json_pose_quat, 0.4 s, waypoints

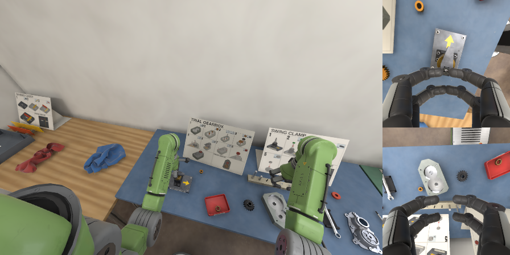R 486 -307 230, 0 0 -100, 0 100 0, 22, tips 18 -19 131, 18 19 130, -18 19 130, -18 -19 131. L 480 213 126, 0 0 -100, -98 -18 0, 8, tips 18 11 130, 18 -13 130, -18 -6 129, -18 6 129. Base. Camera 115 20 835, 72 18 -67, 24 -97 0
{"right": {"position": [0.486, -0.307, 0.230], "rotation": [0.001, 0.000, -1.000, 0.000], "gripper": 0.022, "thumb": [0.018, -0.019, 0.131], "index": [0.018, 0.019, 0.130], "middle": [-0.018, 0.019, 0.130], "ring": [-0.018, -0.019, 0.131]}, "left": {"position": [0.480, 0.213, 0.126], "rotation": [0.000, -0.768, 0.641, 0.000], "gripper": 0.008, "thumb": [0.018, 0.011, 0.130], "index": [0.018, -0.013, 0.130], "middle": [-0.018, -0.006, 0.129], "ring": [-0.018, 0.006, 0.129]}, "base": [0.000, 0.000, 0.000]}

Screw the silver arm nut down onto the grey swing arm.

{"right": {"thumb": [0.018, -0.020, 0.131], "ring": [-0.018, -0.019, 0.130]}, "left": {"position": [0.488, 0.212, 0.125], "rotation": [0.000, -0.608, 0.794, 0.000], "gripper": 0.000, "thumb": [0.018, 0.005, 0.127], "index": [0.018, -0.004, 0.126], "middle": [-0.018, 0.001, 0.126], "ring": [-0.018, -0.001, 0.126]}}
